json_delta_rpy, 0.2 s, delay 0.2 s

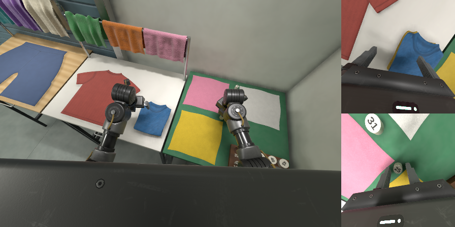R 508 -283 832, 9 -11 -99, -78 -63 1, 41. L 506 195 903, 29 0 -96, 0 -100 0, 110. Base. Camera 116 2 1563, 47 2 -88, 4 -100 0

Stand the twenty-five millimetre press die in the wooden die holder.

{"right": {"position": {"x": 0.3, "y": 0.3, "z": -0.3}}}
